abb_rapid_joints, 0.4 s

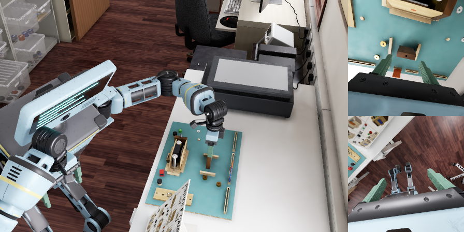R joints 140 31 -58 119 -55 116 -80, 340 -133 333, 0 0 -100, 0 -100 0, 110. L joints 112 77 -71 96 -92 98 44, 483 499 114, 0 0 -100, -42 91 0, 72. Torso joints 299. Base. Camera 1047 -508 1257, -46 61 -65, 79 62 1
T_ROB_R: MoveAbsJ [140.5,31.3,-58.4,119.0,-55.0,115.5,-80.0], vmax, fine, tool0;
T_ROB_R: g_MoveTo 110.0;
T_ROB_L: MoveAbsJ [111.8,76.8,-70.7,96.4,-92.0,97.8,43.8], vmax, fine, tool0;
T_ROB_L: g_MoveTo 72.5;
Set_torso [299.5];
Set_base [0.0,0.0,0.0];

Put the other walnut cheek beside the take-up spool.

T_ROB_L: MoveAbsJ [109.4,77.0,-71.5,96.6,-92.8,94.8,43.7], vmax, fine, tool0;
